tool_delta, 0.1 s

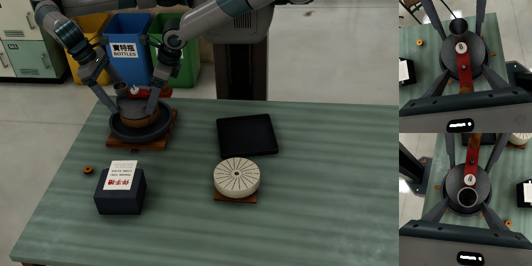R -335 836 1173, 41 91 -7, -18 1 -98, 97. L -220 834 1152, -39 92 7, 17 -1 99, 97. Base. Camera 961, -6 65 76, 100 9 0

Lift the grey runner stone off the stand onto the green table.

R529498472500505499497 L528502466500507500496 B500500500
